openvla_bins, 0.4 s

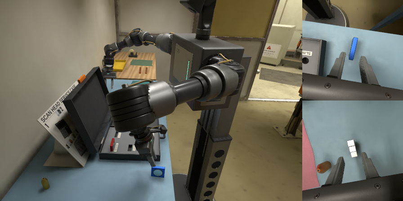R -333 -103 1440, -3 99 14, -100 -2 -2, 37. L 10 259 789, 31 85 42, -10 47 -88, 32. Base. Camera 697, 3 -88 -47

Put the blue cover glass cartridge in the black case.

128 128 128 128 128 128 87 131 135 132 128 128 128 74 128 128 128
